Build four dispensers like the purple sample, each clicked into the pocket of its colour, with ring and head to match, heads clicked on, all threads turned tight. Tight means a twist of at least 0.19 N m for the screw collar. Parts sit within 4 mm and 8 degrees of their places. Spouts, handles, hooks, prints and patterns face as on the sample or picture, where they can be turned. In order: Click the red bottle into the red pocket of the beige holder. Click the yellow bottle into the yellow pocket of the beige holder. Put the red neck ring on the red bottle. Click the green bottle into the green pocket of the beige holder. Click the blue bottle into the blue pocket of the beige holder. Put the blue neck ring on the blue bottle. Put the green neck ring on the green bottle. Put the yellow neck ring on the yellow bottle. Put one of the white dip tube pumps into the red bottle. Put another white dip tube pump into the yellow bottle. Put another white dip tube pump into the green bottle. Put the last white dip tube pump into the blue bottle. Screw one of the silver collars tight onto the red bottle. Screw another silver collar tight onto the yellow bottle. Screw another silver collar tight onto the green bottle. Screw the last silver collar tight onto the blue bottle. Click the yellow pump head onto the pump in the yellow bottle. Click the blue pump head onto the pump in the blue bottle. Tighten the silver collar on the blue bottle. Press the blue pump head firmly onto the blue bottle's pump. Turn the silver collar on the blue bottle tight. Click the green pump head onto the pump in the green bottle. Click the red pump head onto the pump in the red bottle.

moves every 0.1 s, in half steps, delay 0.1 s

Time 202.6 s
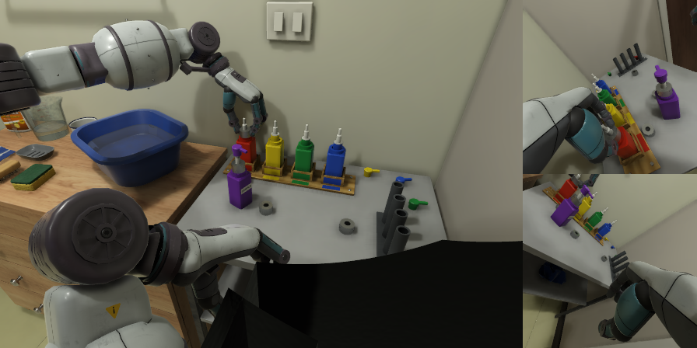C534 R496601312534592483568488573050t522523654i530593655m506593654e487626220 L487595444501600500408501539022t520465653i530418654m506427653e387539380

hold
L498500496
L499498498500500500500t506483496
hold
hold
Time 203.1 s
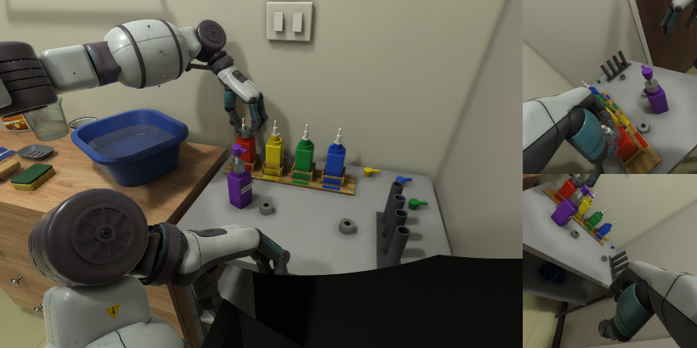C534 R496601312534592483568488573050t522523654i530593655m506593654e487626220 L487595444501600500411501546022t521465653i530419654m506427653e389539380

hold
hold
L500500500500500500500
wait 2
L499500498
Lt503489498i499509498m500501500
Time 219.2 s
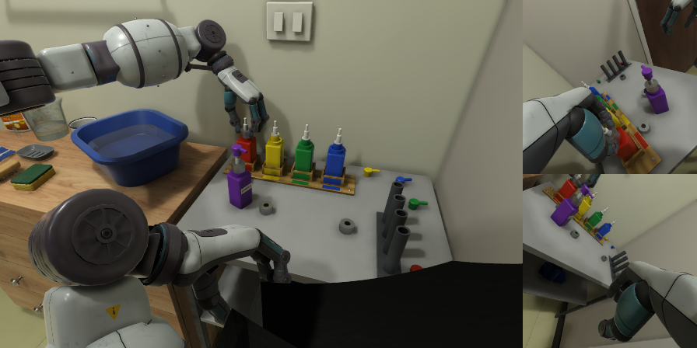C534 R496601312534592483568488573050t522523654i530593655m506593654e487626220 L487595443501600500411500546022t522464653i531420654m506423654e388539380

L499502498501510502500t503463485
L499502498500510500500
L499502498500510500500
hold
hold
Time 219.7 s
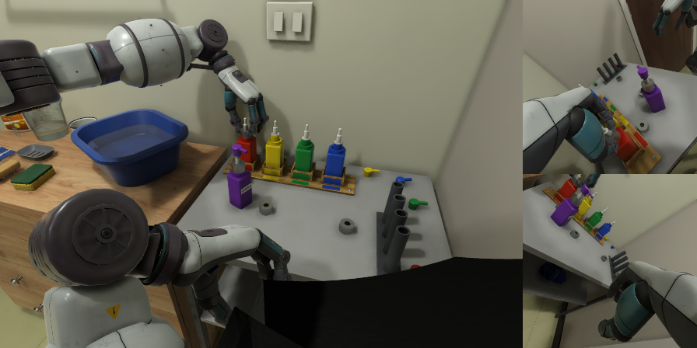C534 R496601312534592483568488573050t522523654i530593655m506593654e487626220 L487595443501600501415501552022t522464653i532420654m506423654e390538381

hold
L500500500500500500500
hold
hold
hold
L500500500500500500500
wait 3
L499502498t502474492i498518494m501508497
L499502498499502503500t501492498i499505498m500502499
Lt500501500i500499500m500499500
L499502498501500502500
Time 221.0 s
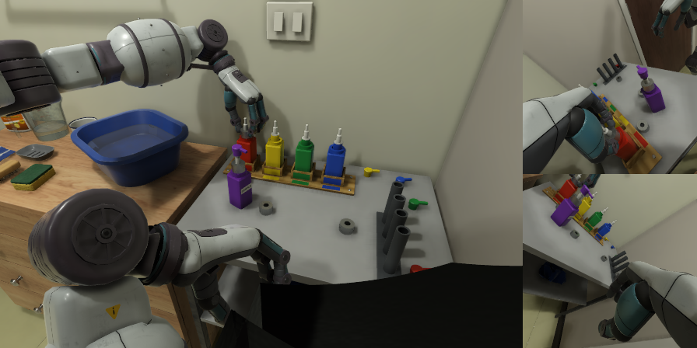C534 R496601312534592483568488573050t522523654i530593655m506593654e487626220 L487595443501600500415500552023t522464653i531420655m506423654e391538381

L499502498500494500500i501499500m500499500
L499502498500482500500t500500499m500499500
L498502501500452500500t500502500i500497500m500497500
L498500501500426500500t500504500i499496500m500493500
L497498499500416500500e412494478
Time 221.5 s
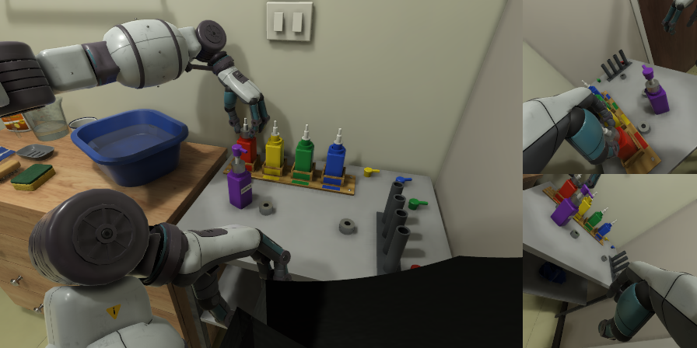C534 R496601312534592483568488573050t522523654i530593655m506593654e487626220 L487596443499600500405499531029t522467653i532417655m506419655e381540378

L499496498499418498500t500501500i499499500m500496500
L500498500501420497500i499501500
L503502501501424497500i499501500m500501500
L503500501501426497500e467516482
L500500500499424498500e486550480
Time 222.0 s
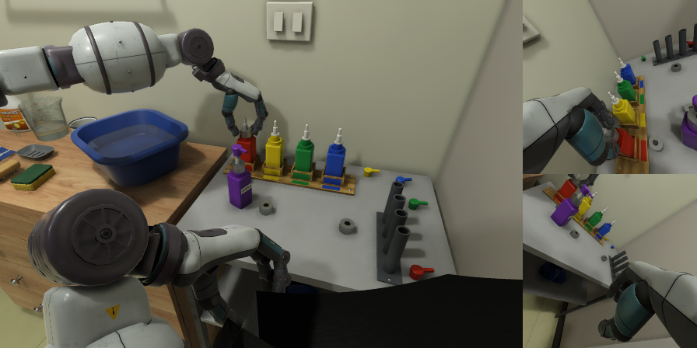C534 R496601312534592483568488573050t522523654i530593655m506593654e487626220 L487595443499600499405499468034t522469653i530415655m506414655e369537375

L498502501500420500500e504580476
L499500503502416499500e526596475
L499498503502416499500e539584479
L499500503503420501500
L499500503501440502500
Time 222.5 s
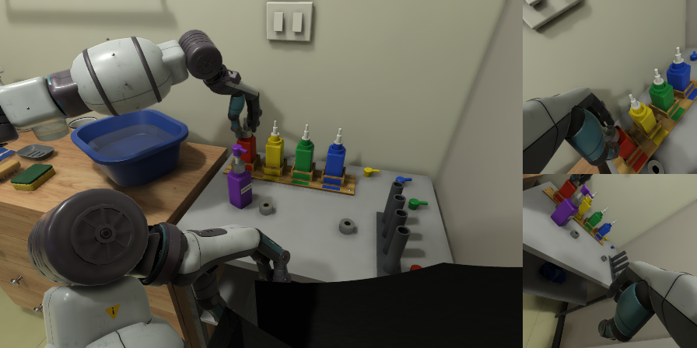C534 R496601312534592483568488573050t522523654i530593655m506593654e487626220 L487595443501600498449499414033t522469653i530415655m506415655e371555369

L500500500501470502500
hold
hold
Lt500501501
L503500501t500498501i500504500m500504500
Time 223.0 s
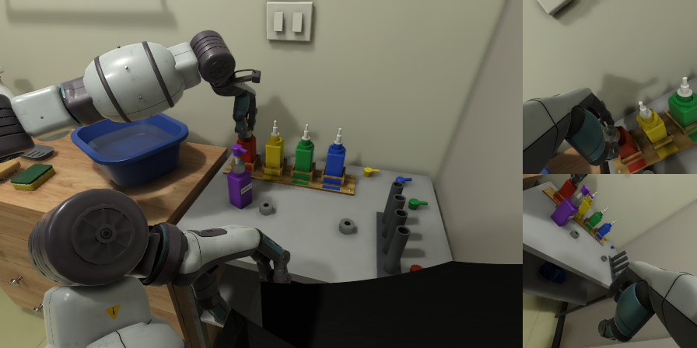C534 R496601312534592483568488573050t522523654i530593655m506593654e487626220 L487595443501600499474499404033t522469653i530415655m506415655e376558369

L505500502t500496500i500505500m500505500
Lt500494500i500505500m500505500
L502500499500502500500t500499500i499500500m500505500
L500500500500508500500m500505500
L500500500500516500500m500505500
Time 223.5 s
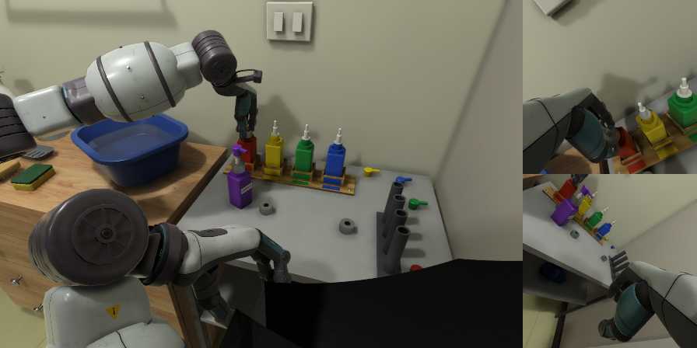C534 R496601312534592483568488573050t522523654i530593655m506593654e487626220 L487595444500600499473499404027t521467654i530418655m506421655e376558370

L500500500500526500500t500498500i501501500m500501500
L500500500500534500500t501483496i500510497m500504498
L500500500502538499500t502469490i500519494m501508496
L500500500501534497500t504460484i499526490m501512494
L500498500499520498500t502466487i500524492m501511495
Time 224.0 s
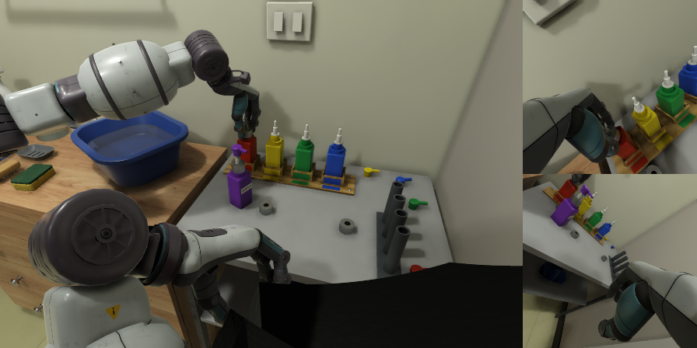C534 R496601312534592483568488573050t522523654i530593655m506593654e487626220 L487596443500600499451499413023t523465653i530418654m505424654e373557369

Lt501463486i500526491m501512495
L502498499500502500500m501511495
Lt500464485
Lt500472490i499520493m501508496
Lt500490498i500507499m500503499
Lt500501500i501500500m499500500
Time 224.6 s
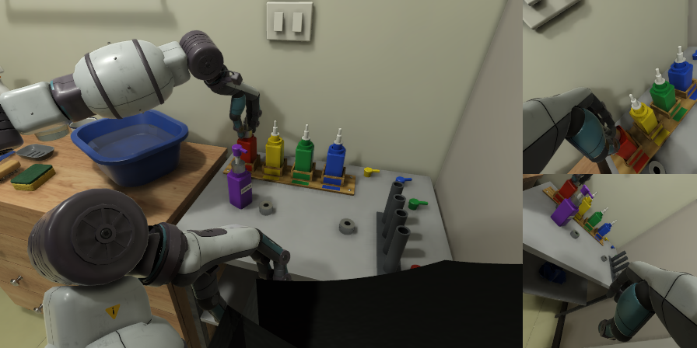C534 R496601312534592483568488573050t522523654i530593655m506593654e487626220 L487596444500600499443499418022t524464653i530418655m506425654e371556369

Li500499500m500499500
Lt499500500
Lt500500499i499499500m501499500
Lt500502500i500497500m500497500
Lt499506500i500493500m500490500
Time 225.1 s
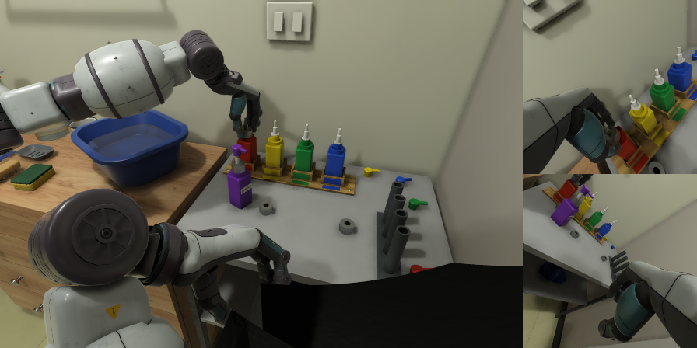C534 R496601312534592483568488573050t522523654i530593655m506593654e487626220 L487595443500600499443499418027t525467653i530416655m506423654e371556369

Lt497507500m500487500
Lt497504500i500497500m500492500
Lt498501500i500501500
Lt499499500i500502500m500501500
Li500502500
hold
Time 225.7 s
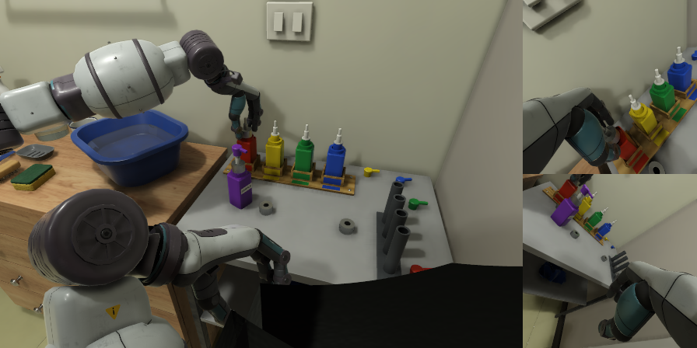C534 R496601312534592483568488573050t522523654i530593655m506593654e487626220 L487595443500600499443499418039t522472653i530412655m506412654e371556369

L501498497
L503496496503502501500
hold
hold
hold
L498500501499478498500t500497500i500503500m500502500
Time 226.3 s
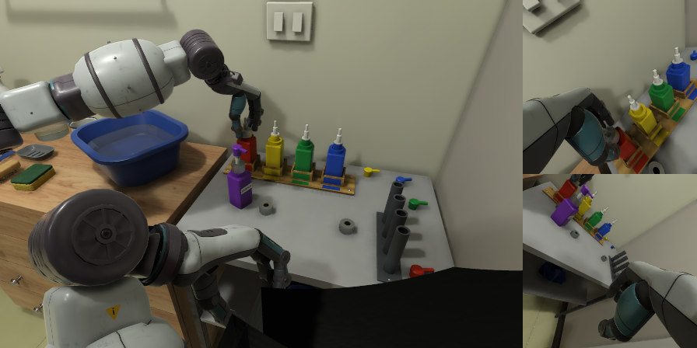C534 R496601312534592483568488573050t522523654i530593655m506593654e487626220 L488595443500600500442500418039t522472653i530413655m506412654e371556369

L497500504499458498500t500496500m500501500e517506503
L496502502498450501500t501488498i500508498m500504499
L496500502500456500500t500499500i500501500m501500500
L498502501500472500500i500499500m500501500
Lt499504501
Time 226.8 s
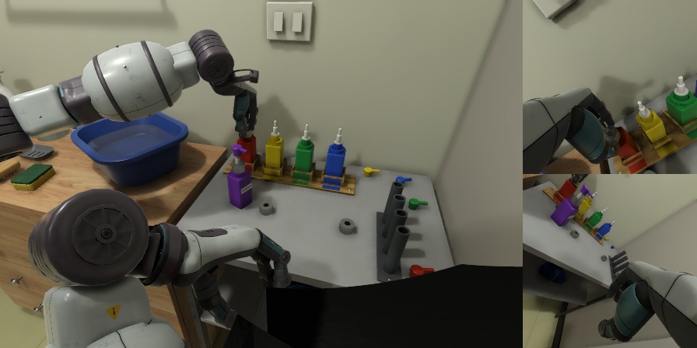C534 R496601312534592483568488573050t522523654i530593655m506593654e487626220 L487595444501600500472500404031t522467653i530416654m506415654e375558369

Li500499500
L500500500t500501500
Lt500497499i500501500m500501500
L502500499t500493499i500505500m500504500
L504500498t500495500m500504500
L504500498t500500501i499500500m500504500
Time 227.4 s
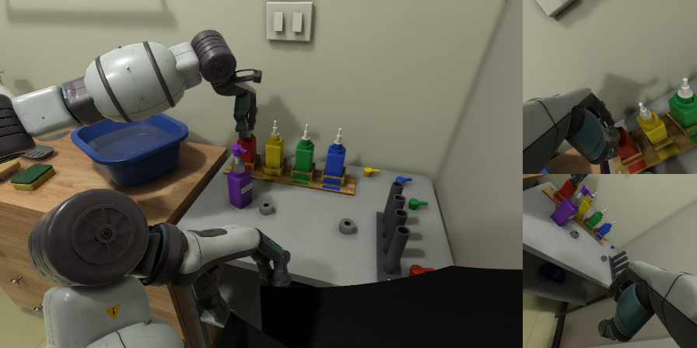C534 R496601312534592483568488573050t522523654i530593655m506593654e487626220 L487595444501600500474500403030t521467653i530416655m506416654e376559369

L502500499500502500500t500502500i500499500m500504500
L500500500500508500500m500504501
L500500500500514500500m500504501
L500500500500526500500m500505500
L500500500500536500500t500499500i500501500m500501499
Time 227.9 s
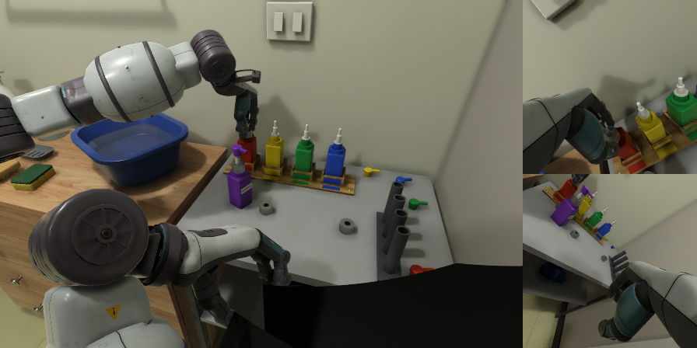C534 R496601312534592483568488573050t522523654i530593655m506593654e487626220 L488595443500600500467500406028t521468653i530416655m506423655e375558369

L500500500500538500500t501486497i500509498m500504498
L500500500500532500500t503472492i499518495m501507496
L500500500499520498500t504461485i499525491m501512495e487488500
Lt503469489i499522493m501510496
L500498500t503469489i500523492m500511496
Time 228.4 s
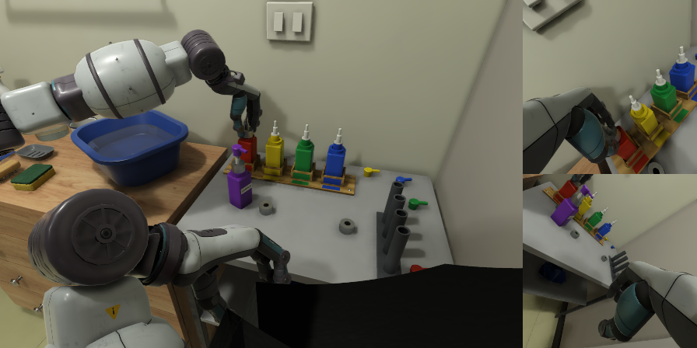C534 R496601312534592483568488573050t522523654i530593655m506593654e487626220 L488595443500600500444500417022t522464653i529418655m506425654e372556369

L500500500500500500500t503469489i500524492
Lt503468488
hold
L500500500500508500500
L502500499500518500500
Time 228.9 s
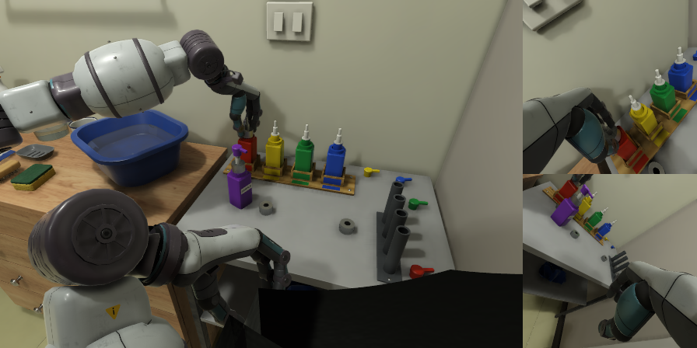C534 R496601312534592483568488573050t522523654i530593655m506593654e487626220 L487595443500600500444500417021t522463653i530418655m505426654e371555369

L500500500500524500500t502466487i499525491
L501500497500526500500t502464486i499527490
L501498497500524500500
L500498500500520500500
L500500500500512500500
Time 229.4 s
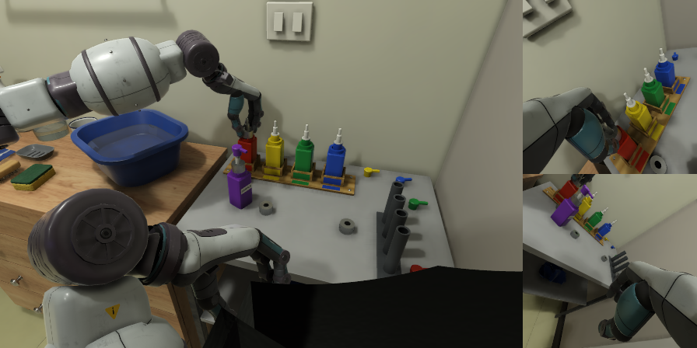C534 R495601312534592483568488573050t522523654i530593655m506593654e487626220 L487595443500600500429500429020t523463653i529418655m505428653e370554369

hold
hold
hold
L502498499499494498500t499481494i500514496m501503498
L502498499499484498500t501500500i500501500m500501500
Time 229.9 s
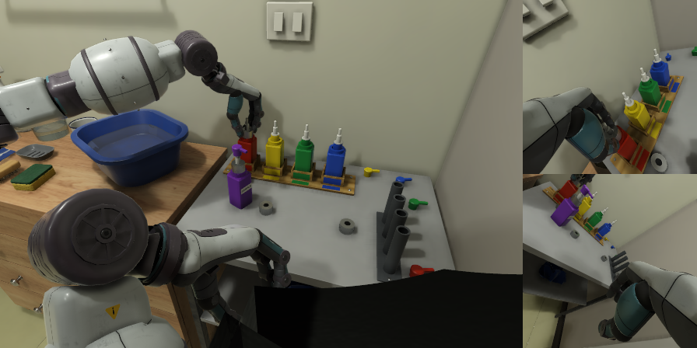C534 R496601312534592483568488573050t522523654i530593655m506593654e487626220 L487595443500600500426500432019t523463653i529418655m505429653e370554369

L502498499500480500500t500501500i500499500m500499500
L502498499500480500500
L500500500500482500500t500499500i500499500m500499500
L500500500500486500500t500500499i500499500m500499500
L502500499501492502500t500503500i500495500m500494500
